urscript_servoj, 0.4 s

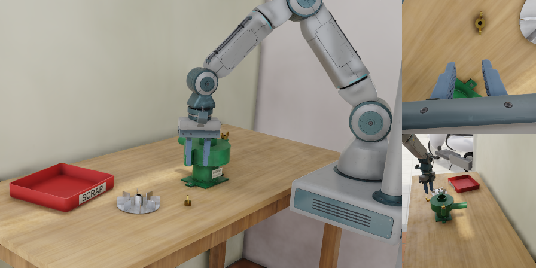R joints -22 32 28 109 -21 45 103, 407 335 115, 0 1 -100, 66 75 0, 36. Torso joints 485. Base. Camera -473 1437 574, 60 -76 -26, -77 -63 6
servoj([-0.3808, 0.5530, 0.4942, 1.8937, -0.3582, 0.7784, 1.7902])
rq_move(172)
set_torso([0.485])
set_base([0.000, 0.000, 0.0000])

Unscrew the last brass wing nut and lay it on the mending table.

servoj([-0.1600, 0.4010, 0.5107, 1.9626, -0.2529, 0.8401, 1.7326])
set_base([0.000, 0.000, 0.0005])
